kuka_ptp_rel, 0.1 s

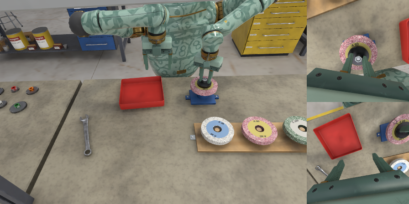R joints 131 48 -97 121 -101 115 -129, 381 -192 219, -1 0 -100, 29 96 0, 85. L joints 134 11 -117 107 141 -76 57, 409 20 120, 1 0 -100, -70 -71 -1, 28. Torso joints 296. Base. Camera 1037 -335 678, -70 12 -71, 22 97 -6

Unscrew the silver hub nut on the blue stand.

L: GRIP(32.1)
